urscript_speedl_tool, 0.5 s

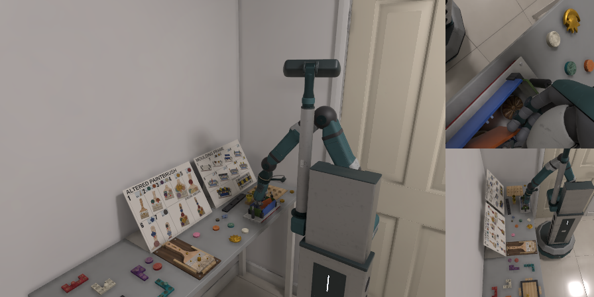R 182 801 1438, 17 78 61, -62 56 -55, 10, tips 15 33 125, 23 60 125, 6 56 123. Base. Camera 870, -1 33 94, 100 3 0

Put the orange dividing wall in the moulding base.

speedl(in_tool([-0.004, -0.004, -0.010, 0.00, -0.16, -0.24]), a=5)
rq_move(216)
set_thumb([0.000, 0.000, 0.000])
set_index([0.000, 0.000, 0.000])
set_middle([0.002, 0.008, 0.003])
set_base([0.000, 0.000, 0.000])
